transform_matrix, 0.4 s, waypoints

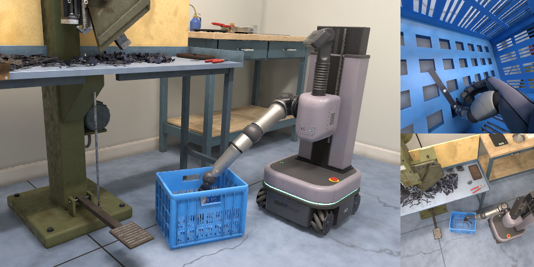R 530 -277 32, -33 -16 -93, 94 5 -34, 17, tips 13 25 105, 20 54 105, 5 54 105, -9 34 55. Camera 1643 817 903, -68 -68 -28, -72 69 4
matrix: -0.097 0.939 -0.329 0.530 0.986 0.046 -0.160 -0.277 -0.135 -0.340 -0.931 0.032; gripper: 0.017; thumb: 0.013 0.025 0.105; index: 0.020 0.054 0.105; middle: 0.005 0.054 0.105; ring: -0.009 0.034 0.055

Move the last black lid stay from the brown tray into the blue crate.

matrix: -0.098 0.939 -0.329 0.530 0.986 0.046 -0.160 -0.277 -0.135 -0.340 -0.931 0.161; thumb: 0.013 0.024 0.105; ring: -0.009 0.034 0.056
